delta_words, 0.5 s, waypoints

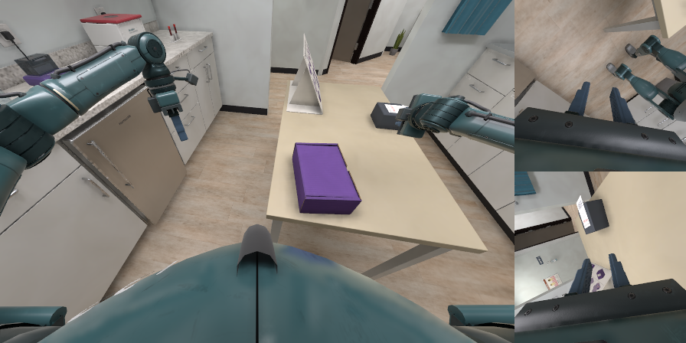R 481 314 515, 33 51 80, -18 86 -48, 30. L -226 319 431, 13 97 -22, 48 -26 -84, 36. Base. Head 0 49. Camera 1296, 0 75 66, 100 0 0

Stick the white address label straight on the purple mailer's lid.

R right 0 L right 0 tipaway 0 B489452573 E501500
